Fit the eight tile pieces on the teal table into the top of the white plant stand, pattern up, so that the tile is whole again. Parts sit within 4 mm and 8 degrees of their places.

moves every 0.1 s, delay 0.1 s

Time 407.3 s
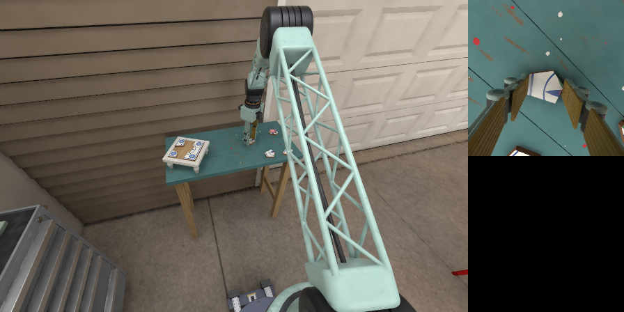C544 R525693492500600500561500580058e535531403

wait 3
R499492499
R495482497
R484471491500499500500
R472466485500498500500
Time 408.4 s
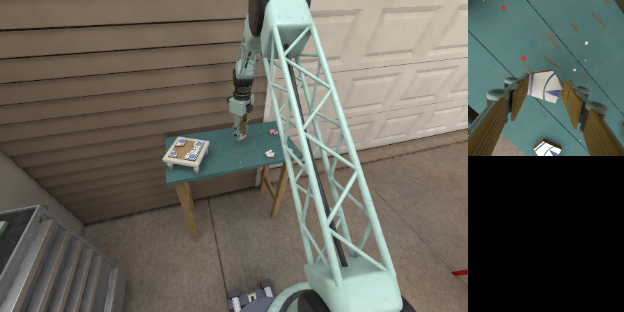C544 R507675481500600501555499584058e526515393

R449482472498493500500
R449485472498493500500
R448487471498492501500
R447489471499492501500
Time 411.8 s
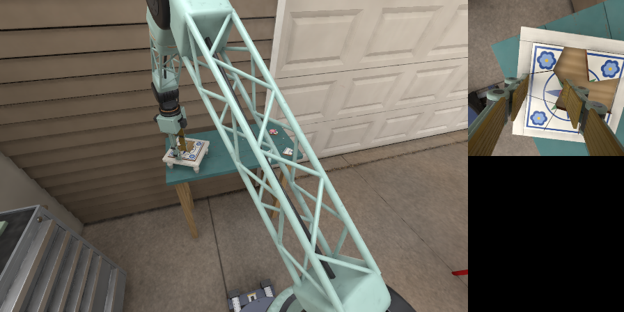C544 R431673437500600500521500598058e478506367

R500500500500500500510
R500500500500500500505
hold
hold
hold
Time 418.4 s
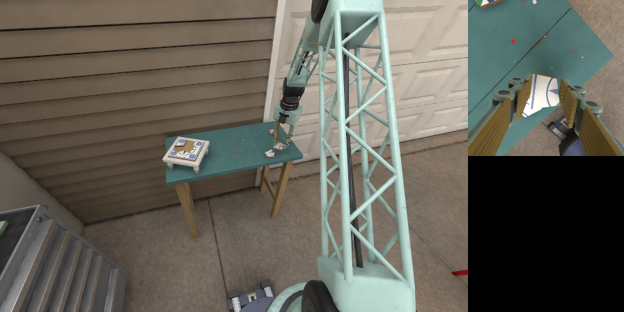C544 R565680469501600501579500438048e562508390

R438483497499516501500
R438485497499516501500
R438487497499516501500
R438488498499516502500
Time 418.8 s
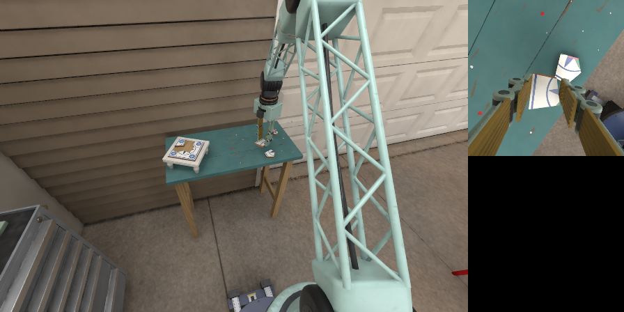C544 R539674467502600501563500422048e545503386

R438489497499516502500
R438490497500516502500
R437490497500516501500
R437491497500516501500
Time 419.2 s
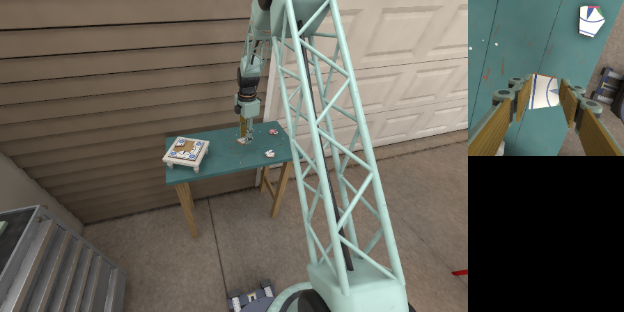C544 R513669465501600500542500409048e529501383

R437492498500516501500
R437494498500516502500
R437494497500516502500
R437495497500515502500
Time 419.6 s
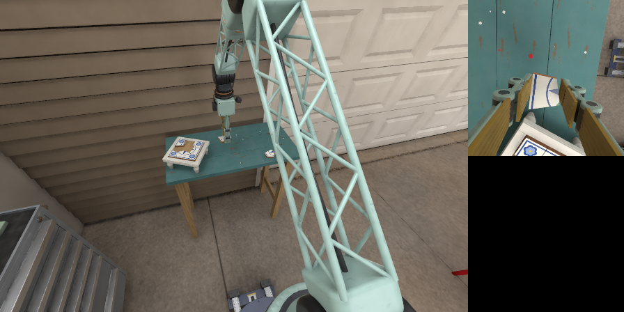C544 R486666464501600500519500402048e514502380

R437495497500515501500
R437496498500516501500
R437499498501516501500
R442502497501513502500
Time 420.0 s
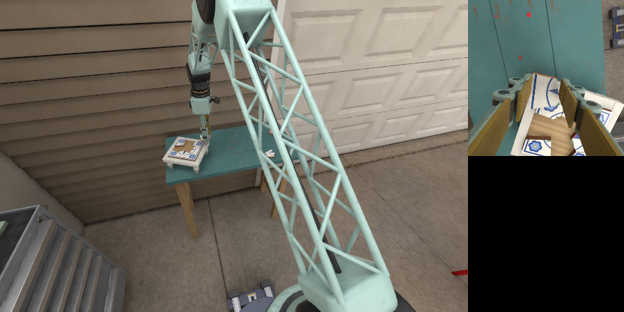C544 R459664462502600499495499400048e498506378

R449503497501511502500
R464506499501508502500
R478508500500505502500
R491509500
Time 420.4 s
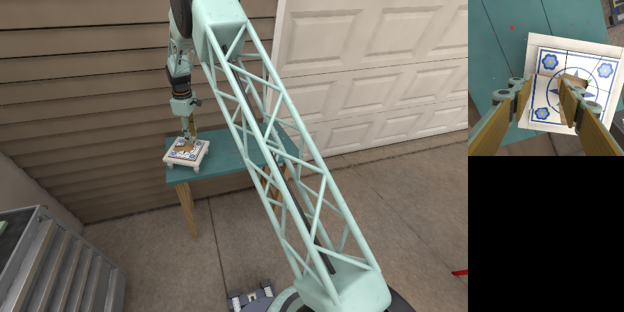C544 R440665461502600500480500402048e486512377

R499508500
R502505500
R501502500
R500501500
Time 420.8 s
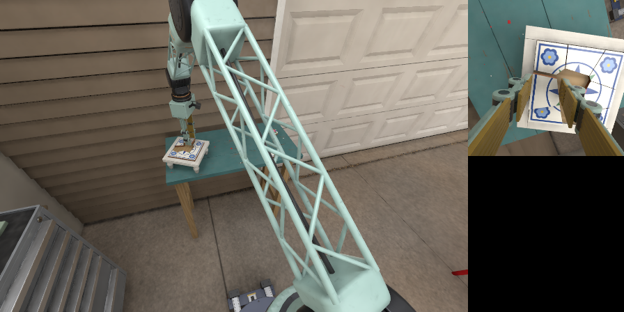C544 R439668461500600499479499402048e485514378

hold
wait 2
R501500500
R501501500
R501502500
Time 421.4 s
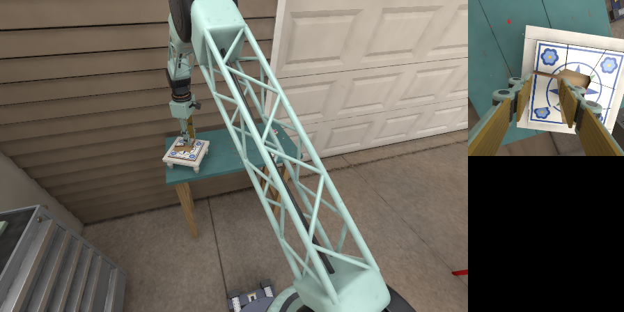C544 R439669461500600500479500402048e485514378

R501503500
R500504500
R500504500501500500500
R500504500
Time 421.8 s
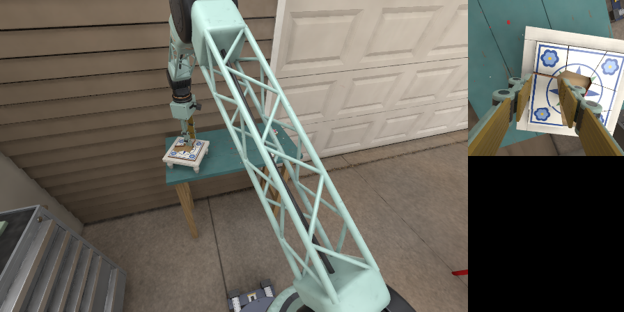C544 R439670461500600499479499402048e485515378

R500504500
R500504500
R500504500
R500502500
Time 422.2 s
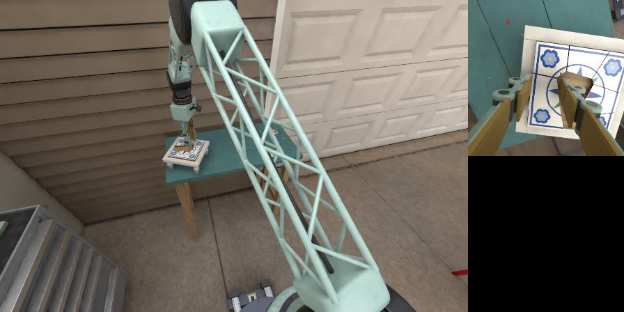C544 R439672461500600500479500402048e485516378

hold
hold
R500500500
hold
R500500500500500500510
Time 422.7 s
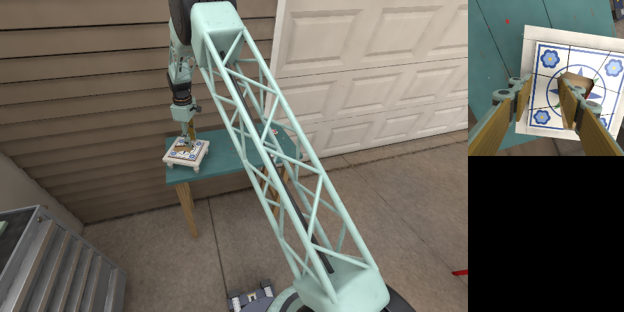C544 R439673461500600500479500402048e484516378

R500500500500500500505
hold
hold
hold
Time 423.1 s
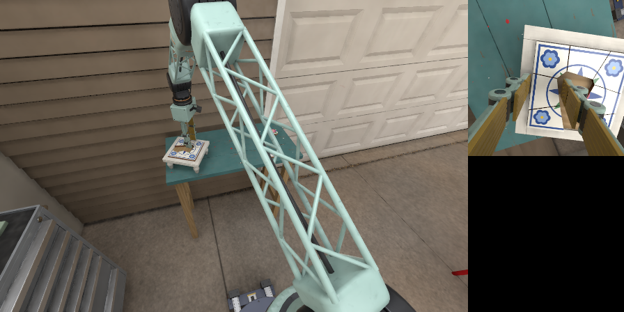C544 R439673461500600500479500402053e484516379

hold
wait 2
R501491501
R506483503
R522477509500498500500
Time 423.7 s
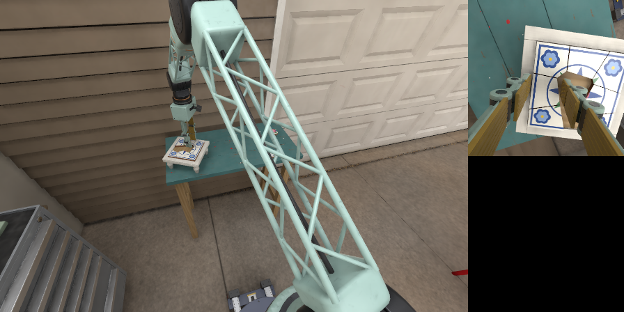C544 R440670461500600500479500402053e485515378

R540481517499496500522
R554489522499493500500
R559497525499490500500
R561502526500487500500
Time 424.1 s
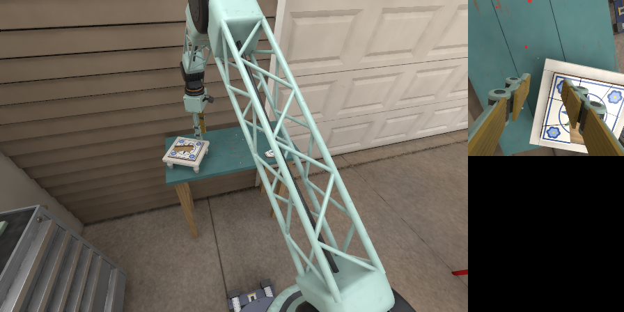C544 R457664469500600500487500401062e494511380

R561505526500486500500
R561506526500486499500
R561507526501485499500
R561509525501485499500
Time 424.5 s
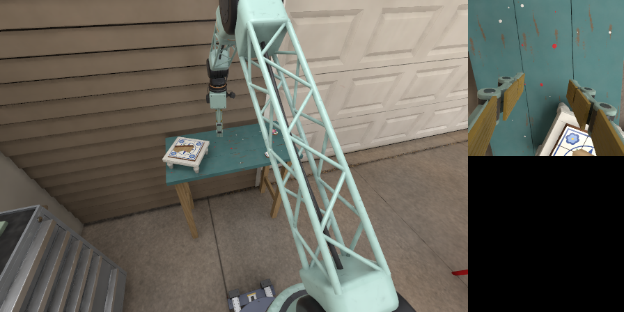C544 R483665480499600499508499400075e510513387

R561509525501486499500
R560510526501486499500
R560511525501486498500
R560512525501486498500
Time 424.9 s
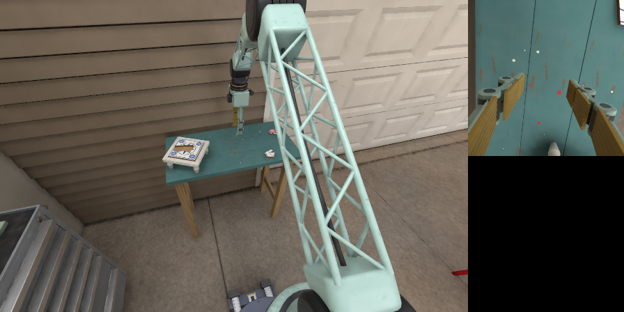C544 R508669491499600499530500405075e525518394

R559512526501485499500
R560512525501485499500
R560512525502486499500
R560513525502486499500
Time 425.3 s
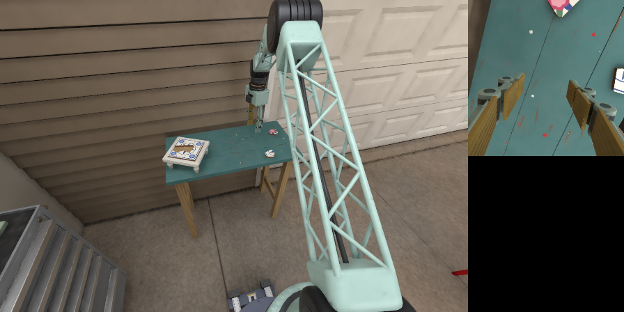C544 R533674502499600498550499413075e539528402

R559513525502486499500
R554515523501488499500
R547514521501490499500
R534511516502493499500
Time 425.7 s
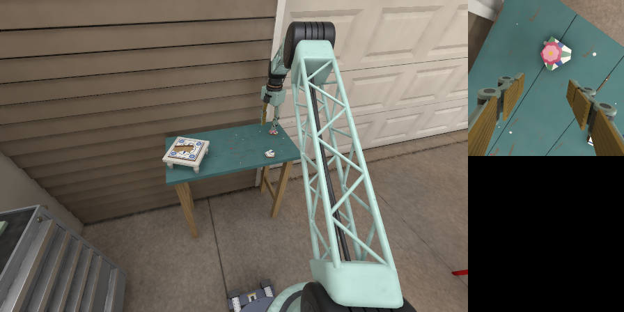C544 R557680513499600498566500425075e554540408

R522509510502496498500
R509507504
R502508502
R499505500
